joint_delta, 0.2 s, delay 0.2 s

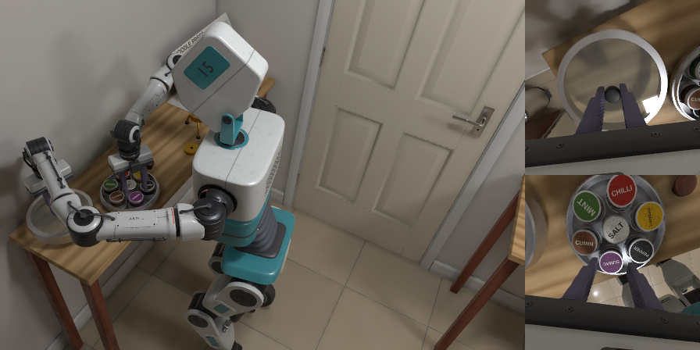R joints 109 4 -102 94 -71 78 -53, 386 52 87, 0 1 -100, -66 -75 -1, 54. L joints 92 31 -85 69 90 -96 13, 572 210 87, 0 0 -100, -44 -90 0, 27. Torso joints 334. Base. Camera -236 985 1305, 14 -68 -72, -95 -28 9

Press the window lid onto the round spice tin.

R565613546611552550507516 L547473520586543451620491 B500500500
